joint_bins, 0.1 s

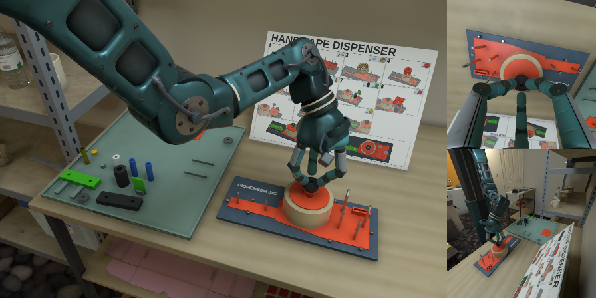R joints 28 26 66 -40 -86 -97, 447 -276 118, 0 0 -100, 34 94 0, 20, tips 0 -19 152, 15 9 152, -16 9 152. Torso joints 835. Base. Camera -103 -281 614, 73 27 -63, 33 -94 -1

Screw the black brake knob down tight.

128 129 126 128 129 128 36 128 128 128 128 128 128 128 128 128 128 128 128 128
